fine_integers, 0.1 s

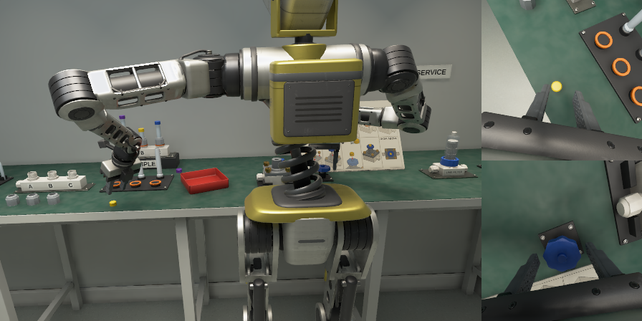R 413 -159 50, 0 0 -100, 14 99 0, 76. L 223 566 65, 35 42 -84, 76 -64 -1, 38. Base. Camera -751 155 451, 95 0 -30, -1 -100 -3
41348,-15943,5036,2158,31325,23,7646,22326,56562,6460,-25393,-11792,-7467,3843,0,0,0

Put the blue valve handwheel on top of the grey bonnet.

41348,-15943,4736,2431,31305,23,4746,22327,56569,6453,-25393,-11791,-7465,3843,-16,-2,1
